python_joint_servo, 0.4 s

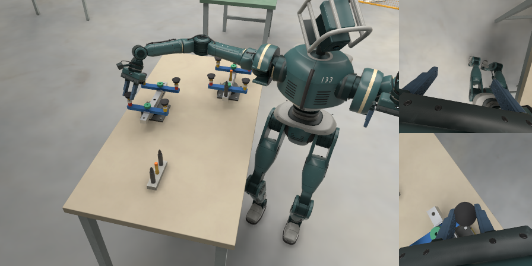R joints 69 95 -69 56 108 -66 144, 365 -759 160, 49 -7 -87, -12 -99 1, 37. L joints 3 123 29 120 -45 97 -139, 289 300 344, 0 0 -100, 0 -100 0, 110. Torso joints 406. Base. Camera 1315 143 1065, -65 -35 -67, -48 88 1
right.servo_j([1.208, 1.663, -1.197, 0.969, 1.882, -1.160, 2.518])
right.gripper.move(0.037)
left.servo_j([0.059, 2.147, 0.515, 2.094, -0.783, 1.701, -2.424])
left.gripper.move(0.110)
torso.move(0.406)
base.move(0.000, 0.000, 0.000)

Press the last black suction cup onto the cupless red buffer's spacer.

right.servo_j([1.177, 1.652, -1.251, 0.948, 1.949, -1.100, 2.483])
right.gripper.move(0.029)
left.servo_j([0.050, 2.159, 0.521, 2.091, -0.778, 1.694, -2.423])
